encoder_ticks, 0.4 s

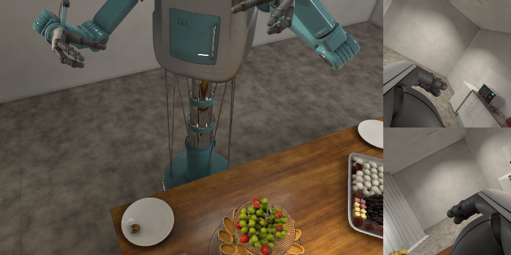R joints 44 27 -12 92 -88 58 -148, 537 -119 653, -10 97 -22, 96 15 22, 96, tips 15 -12 123, 21 106 124, 4 106 125. L joints 53 58 -11 141 36 -89 126, 451 279 786, 81 -55 -20, -58 -81 -9, 96, tips 15 12 123, 21 -106 124, 4 -106 125. Torso joints 540. Camera 1093 399 1077, -66 -27 -70, -38 92 0
2551,2352,1910,3100,1046,2712,365,96,15,-12,123,21,106,124,4,106,125,2654,2707,1923,3658,2455,1034,3480,96,15,12,123,21,-106,124,4,-106,125,540

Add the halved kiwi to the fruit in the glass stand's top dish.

2550,2352,1910,3100,1046,2712,365,96,15,-12,123,21,106,124,4,106,125,2655,2706,1923,3658,2454,1033,3480,84,15,12,123,17,-106,124,4,-62,110,540
